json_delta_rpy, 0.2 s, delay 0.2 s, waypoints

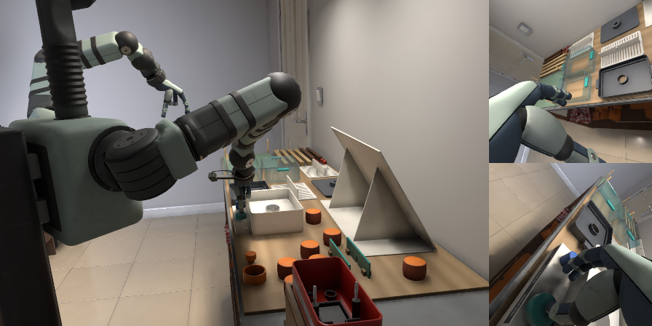R 500 -15 73, -1 -1 -100, 73 68 -2, 40, tips 12 12 104, 20 65 105, 5 65 105, -9 33 55. L 496 261 351, 0 0 -100, -100 0 0, 81, tips 13 11 103, 20 -89 104, 6 -89 105, -8 -33 56. Base. Camera -257 -762 462, 70 67 -23, 68 -73 -6

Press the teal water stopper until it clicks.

{"right": {"position": {"x": 3.5, "y": 0.4, "z": -1.7}, "rotation": {"roll": -0.4, "pitch": -1.0, "yaw": 0.1}, "grip": 0.47, "thumb": {"thumb_x": 1.2, "thumb_y": 2.2, "thumb_z": 0.5}, "index": {"index_x": 0.1, "index_y": 1.7, "index_z": 0.1}, "middle": {"middle_x": -0.1, "middle_y": -1.1, "middle_z": -0.1}, "ring": {"ring_x": 0.3, "ring_y": -0.1, "ring_z": -0.6}}, "left": {"position": {"x": 2.8, "y": -0.1, "z": 0.0}, "rotation": {"roll": 0.0, "pitch": 0.1, "yaw": 0.0}, "thumb": {"thumb_x": 0.0, "thumb_y": -0.3, "thumb_z": 0.1}, "index": {"index_x": -0.4, "index_y": -0.1, "index_z": 0.0}, "middle": {"middle_x": 0.1, "middle_y": 0.0, "middle_z": 0.0}, "ring": {"ring_x": 0.1, "ring_y": 0.0, "ring_z": 0.4}}, "base": {"forward": 0.0, "left": -0.1, "turn_left": 0.0}}
